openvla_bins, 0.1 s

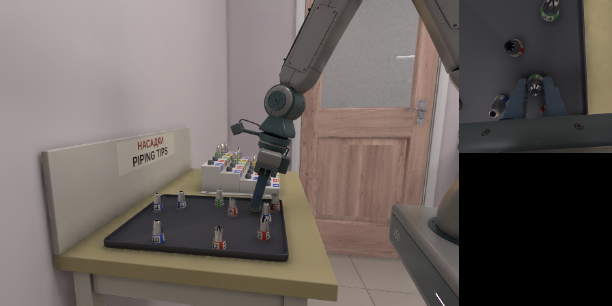R 63 106 584, -25 95 20, 18 -15 97, 20. Camera 233, -1 -99 -16

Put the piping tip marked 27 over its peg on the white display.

129 116 136 128 128 128 38
